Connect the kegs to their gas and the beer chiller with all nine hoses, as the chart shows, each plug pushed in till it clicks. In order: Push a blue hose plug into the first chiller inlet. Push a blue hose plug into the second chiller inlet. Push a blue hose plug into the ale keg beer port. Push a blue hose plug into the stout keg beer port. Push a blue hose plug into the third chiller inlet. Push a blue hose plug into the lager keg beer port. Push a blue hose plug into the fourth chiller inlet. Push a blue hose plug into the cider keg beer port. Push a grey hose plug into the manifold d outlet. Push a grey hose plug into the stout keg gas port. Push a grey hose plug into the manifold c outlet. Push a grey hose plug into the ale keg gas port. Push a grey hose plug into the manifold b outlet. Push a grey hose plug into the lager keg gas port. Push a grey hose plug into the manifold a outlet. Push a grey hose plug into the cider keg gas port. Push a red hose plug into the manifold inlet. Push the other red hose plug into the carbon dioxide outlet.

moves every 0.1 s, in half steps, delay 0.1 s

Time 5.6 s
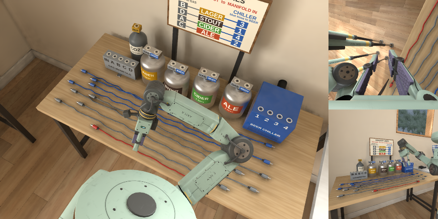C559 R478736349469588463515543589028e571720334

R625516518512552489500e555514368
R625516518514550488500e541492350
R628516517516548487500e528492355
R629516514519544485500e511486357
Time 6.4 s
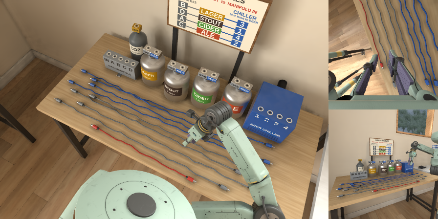C559 R532743356471596506575518564028e585722278

R638518509516524478500e482490422
R643518507513518477500
R641520506510512477500
R642522505508506476500
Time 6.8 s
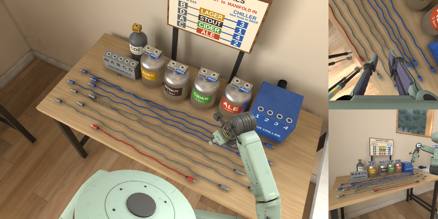C559 R564747358489597522587499549028e582724261

R639522502504502478500
R637524503499496480500
R637530503494490480500
R635534504491482482500
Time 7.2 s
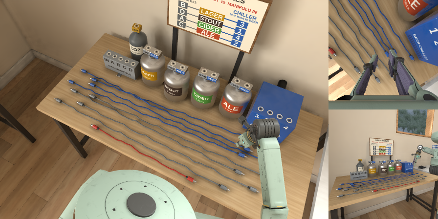C559 R593752358502597524586487549028e583727261

R635538504489476483500
R632546506485470488500
R623556510482464491500
R603562516480456497500
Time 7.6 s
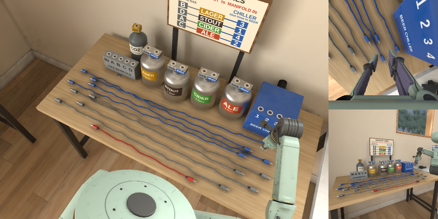C559 R620760358506599516575485564028e585729270

R584566519478452500500
R554560521479456504500
R531550520482464505500
R511528512490478503500
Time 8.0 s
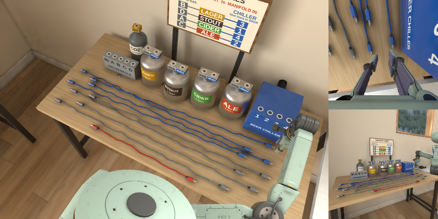C559 R635771361501600504555496583028e587731283

hold
R499500503
hold
hold
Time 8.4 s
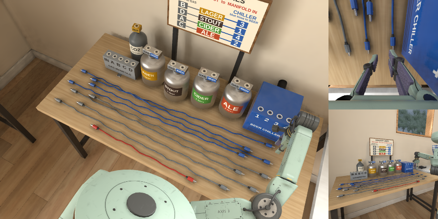C559 R636775362500600500547500588028e587732288

hold
R499500503
hold
hold
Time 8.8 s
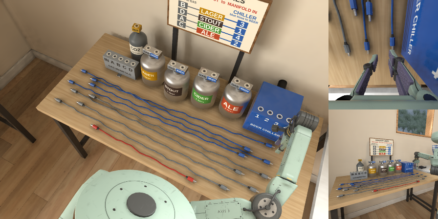C559 R636775362500600500547500588028e587732288

hold
R484508522505496497500
R469520543511490494500
R465534550514488493500
R472544542517488493500
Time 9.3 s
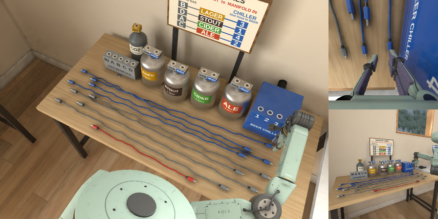C559 R633777367502600504544496590028e588733287

R482552530513492495500
R492550520
R498538510502498499500
R500528504
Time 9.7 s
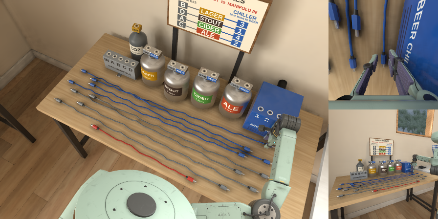C559 R629788374505599512539487591028e588741285

R501514502
hold
R500500500
R500500500500500500472
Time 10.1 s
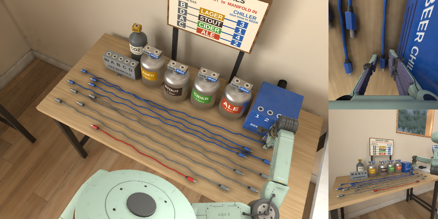C559 R629790374505599512538487592028e588742285

hold
hold
hold
hold
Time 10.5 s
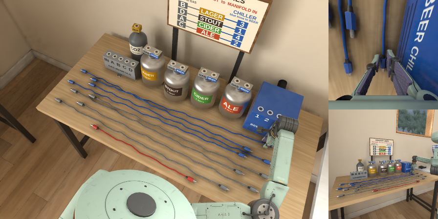C559 R629790374505599512538487592017e588742285

hold
hold
hold
hold
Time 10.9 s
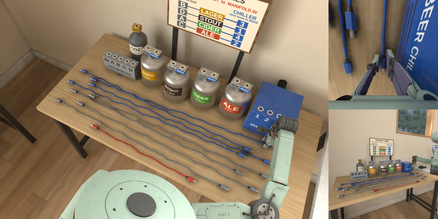C559 R629790374505599512538487592016e588742285

hold
hold
hold
R499500498
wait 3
Re500492500
Re499472498
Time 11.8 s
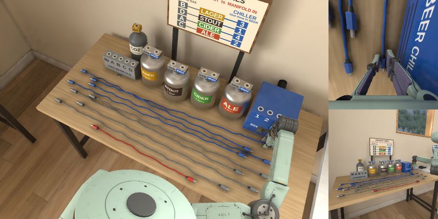C559 R629790374505599512538487592016e588741285

Re496454493
Re495446494
R499498498502498499500e495444498
R498488496497484490500
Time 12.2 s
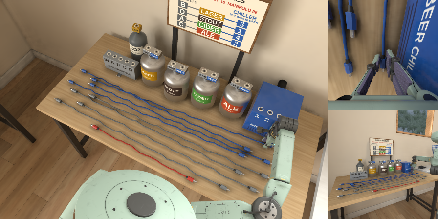C559 R629790374505599512538487592016e588734284

R496474493493466479500
R494462489492450472500
R494456488493442470500
R493452486495434473500
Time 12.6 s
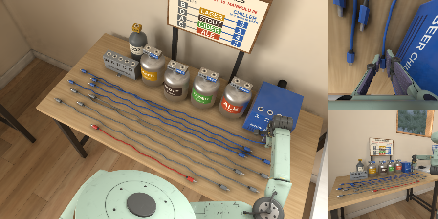C559 R628785372517598511510487599016e586725281

R489452488493430479500
R486450490496428488500
R481448490498430501500
R473444487503434519500
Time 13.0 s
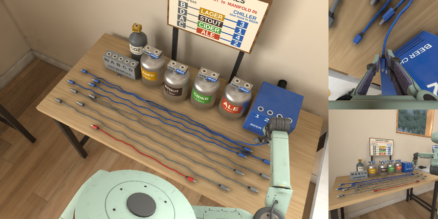C559 R625773369521596520456491589016e584721271

R467442488507442535500
R464444492512462553500
R461446495512480566500
R463450499509502570500e511518542
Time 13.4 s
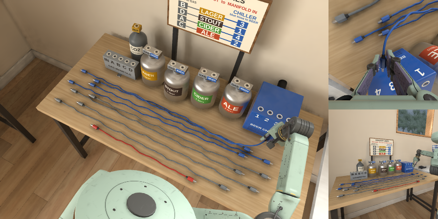C559 R619763367488595528437471572016e585724271

R466454504507518571500e507512535
R472456510504530568500e505516527
R478460514499538564500
R482464518495544559500
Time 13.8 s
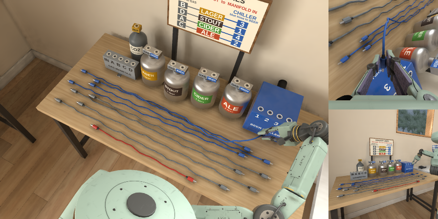C559 R612752369447576539475443578016e587728279

R487468518492548554500
R491470521490552550500
R492474524489554548500
R493478526491556548500
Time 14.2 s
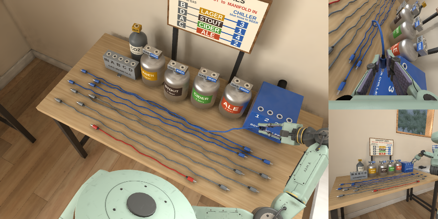C559 R609746373440558555525448582016e587732275

R496478527491558548500
R498482526494558544500e486504435
R499484528497560542500
R501486529502562542500
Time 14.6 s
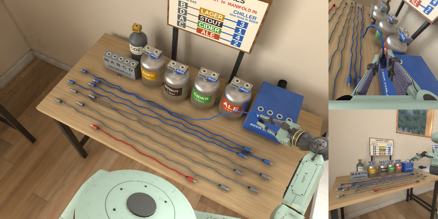C559 R609742378449546573565466568016e585733267

R502488530507562539500
R505492531513562538500
R505492531518564534500
R506494533524564528500
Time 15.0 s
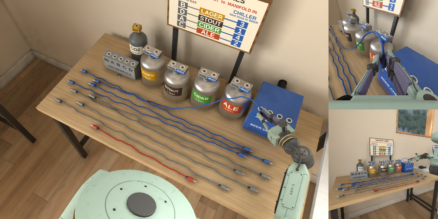C559 R610740386479528594596489525016e580735249

R508494537526564525500
R512498536526562516500
R513498538526560507500
R513500538520550499500e503420544
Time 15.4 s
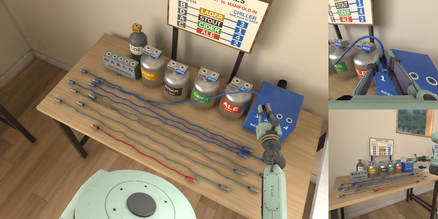C559 R612739393519509598598501481016e577725247

R515502537511538494500
R512504523
R505502509501508497500
hold
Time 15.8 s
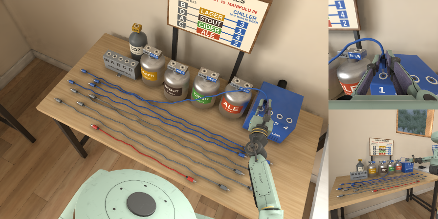C559 R614739398535504593594500465016e578717254

hold
R498500501
hold
hold
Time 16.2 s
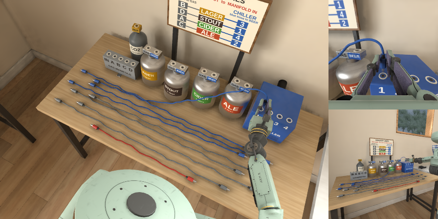C559 R614739398536504593593500464016e578716254

R498498501
hold
hold
hold
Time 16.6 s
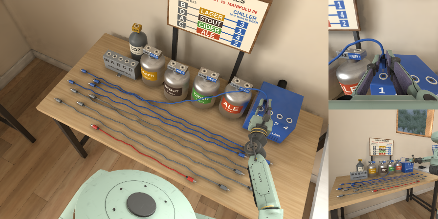C559 R614739399536504593593500464016e578716254

hold
hold
hold
R499508494499500498500
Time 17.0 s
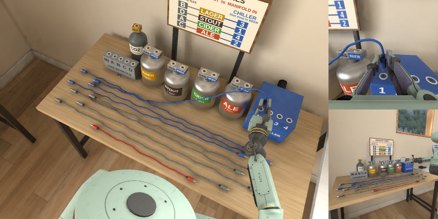C559 R614739399536504593593500464016e578716255

R497516490497500495500
R498516492
R501512497
R502514499498500501500
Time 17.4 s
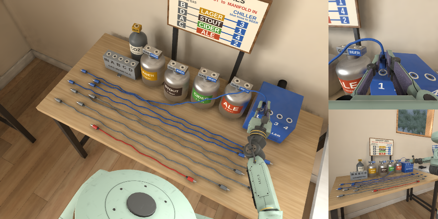C559 R613742397536504593593497464016e578717253

R500520500
R500528500496500502500
R502536499495500503500
R502536499493500504500
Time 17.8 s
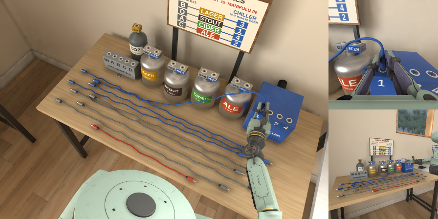C559 R613745397536504593593497464016e579720254

R502536499
R500538500491500505500
R500534500
hold
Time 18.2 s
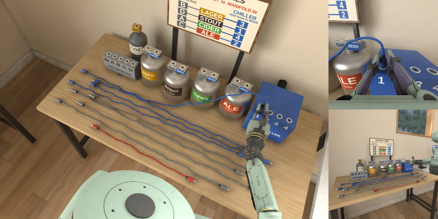C559 R613747397536505593593496464016e579721254

R501532502
R501522502496500505500
R501512502497500504500
R501504502499500503500
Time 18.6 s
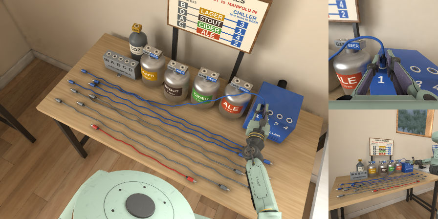C559 R613747397536504593593497464016e579721254

R501498502
R501498502501500502500
hold
hold
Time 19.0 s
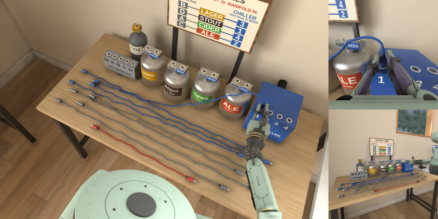C559 R613747397536505593593498464016e579720253

hold
hold
R500498500500500500512
hold
hold
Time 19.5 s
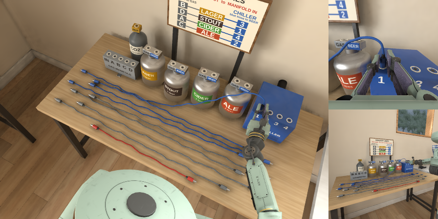C559 R613747397536505593593497464022e579720253

hold
hold
hold
R493498483500496500500
R480494449497488504500
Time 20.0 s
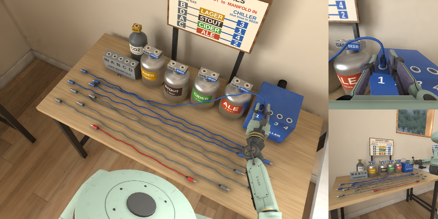C559 R613747397536505593593498464028e579721253

R473494426492474511500
R470498425484458517500
R475508434478444518500
R479514439471436513500
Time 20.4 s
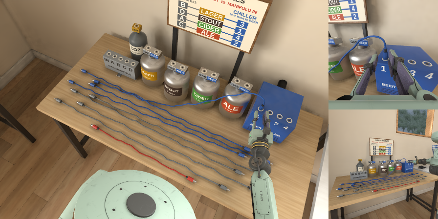C559 R608746383514514598599504485028e572731236

R483518446469432505500
R486520456470430498500
R490526463470428491500e540492572
R492532468471428483500
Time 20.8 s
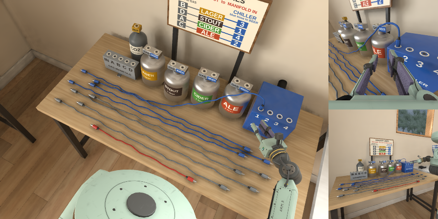C559 R605750373469535589595508530028e577737244

R496534475469434475500
R501540481465438468500
R505544488464446460500
R508548494461454455500
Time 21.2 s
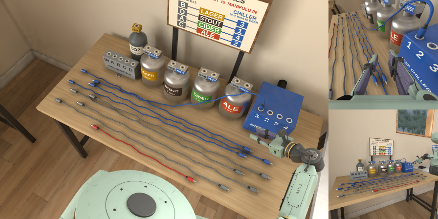C559 R605757368445559558574503567028e584729263

R509548495457462448500
R510548497457472443500e492422558
R511546499457480439500e486422546
R511542499461488439500e488446533
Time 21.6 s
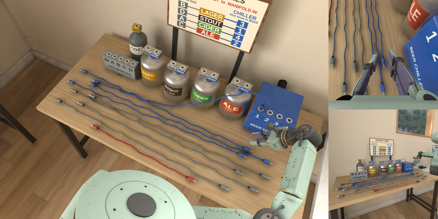C559 R606766367458586528557501582028e584719273

R508536498467492445500e496482522
R506528499474496455500e504506516
R504518500482498466500e506512511
hold
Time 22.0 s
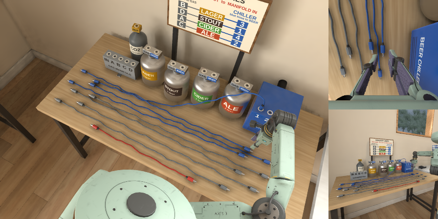C559 R608774366493600504552500585028e583713278

R500502500497500495500
hold
hold
R480520513
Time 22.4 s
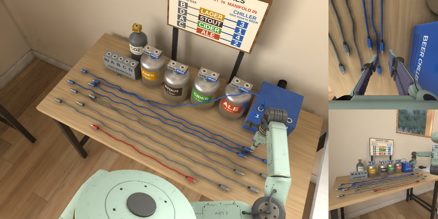C559 R608775366501600500552499585028e583714279

R460542523500498500500
R462556522
R480558513500498500500
R493548504
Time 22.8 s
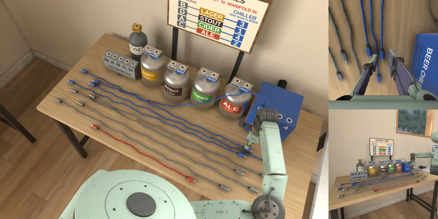C559 R603782370501600500551500586028e584717281

R499534503
R505518509
R510508515
R509508513
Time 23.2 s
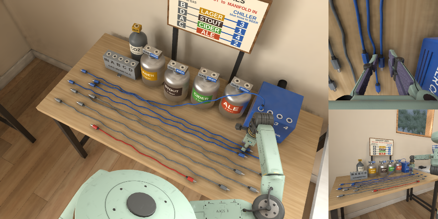C559 R602789371501600500551500586028e585720282

R504514507
hold
R499504498
hold
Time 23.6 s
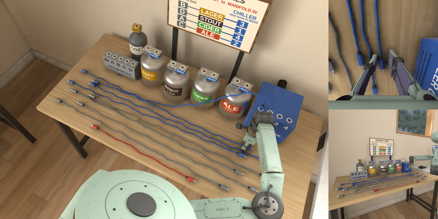C559 R603791373501600500551500586028e585722284

R500500500500500500472
hold
hold
hold
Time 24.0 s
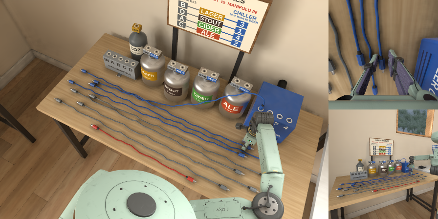C559 R603791373501600500551500586024e585722284

hold
hold
hold
hold
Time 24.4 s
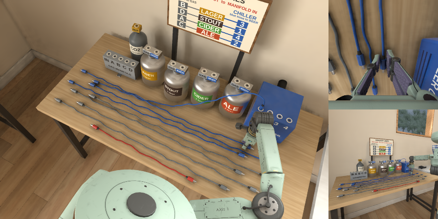C559 R603791373501600500551500586016e585722284

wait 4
R502500499
hold
hold
hold
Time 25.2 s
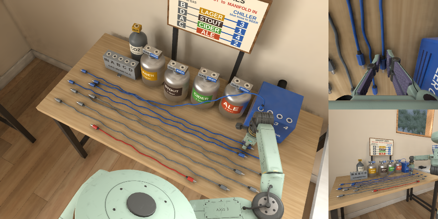C559 R603791373501600500551500586016e585722284

Re497488504
Re489462506
Re482442514
R500500500e480438517
Re477440521
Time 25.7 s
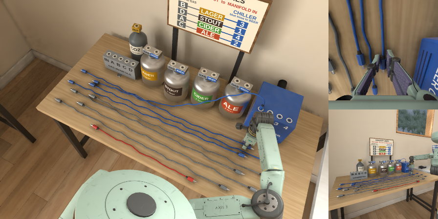C559 R603791373501600500551500586016e582712286

Re475442522
R499492498501496506500e482462514
R494472492499488521500e505510493
R490452485503480537500e522550477
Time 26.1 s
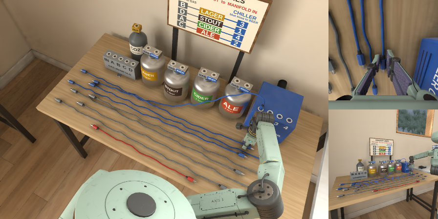C559 R603790372498600500549501587016e580706288

R490436480509478552500e526560480
R490428480514484561500
R489424483520494564500
R488428486522508563500
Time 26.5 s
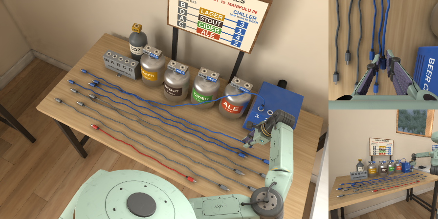C559 R601778369467594504536509593016e583714285

R492430489525522561500
R496434493525532557500
R502434499524544551500
R505438504521552545500e494528424
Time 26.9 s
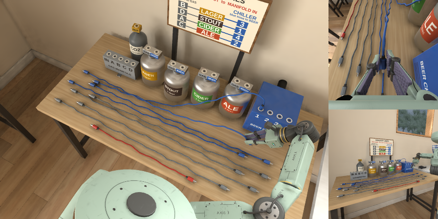C559 R599764367434571525544510589016e586724279

R509442509520558539500
R514448513518562531500
R518454518519566524500
R520460521523568518500e462510393
